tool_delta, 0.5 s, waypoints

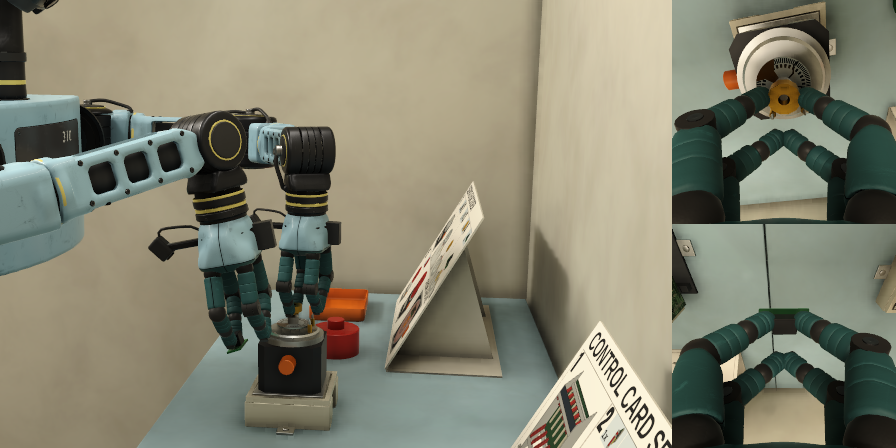R -98 312 970, 20 98 -3, 10 1 100, 12, tips 19 -13 130, 19 15 130, -19 5 130, -19 -5 130. L -39 348 1206, 0 100 0, 27 0 96, 17, tips 19 17 130, 19 -17 131, -19 -6 127, -19 6 127. Base. Camera 513, 0 19 98, 100 -1 0

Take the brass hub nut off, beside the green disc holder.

R500500500500500500488t500516493i496475487m500478486r500522486 L505502475500500505485t500486494i500523490m500510495r500490495 B500500500
